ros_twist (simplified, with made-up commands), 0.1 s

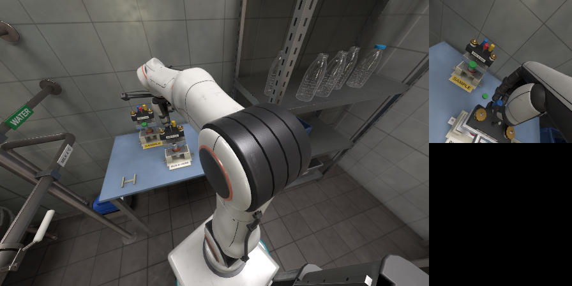R 600 -87 1039, 0 0 -100, 92 -38 0, 6, tips 22 52 176, 33 79 178, 9 80 178, -14 60 80, -31 59 72. Base. Camera 3 103 1461, 54 -46 -70, -65 -76 0

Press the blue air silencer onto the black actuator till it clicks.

twist: {linear: {x: 0.000, y: -0.003, z: -0.017}, angular: {x: 0.00, y: 0.00, z: 0.00}}
gripper: {position: 0.000}
thumb: {thumb_x: 0.000, thumb_y: 0.000, thumb_z: 0.000}
index: {index_x: 0.000, index_y: 0.000, index_z: 0.000}
middle: {middle_x: 0.000, middle_y: 0.000, middle_z: 0.000}
ring: {ring_x: 0.000, ring_y: 0.000, ring_z: 0.000}
little: {little_x: 0.000, little_y: 0.000, little_z: 0.000}
cmd_vel: {linear: {x: 0.000, y: 0.000}, angular: {z: 0.00}}
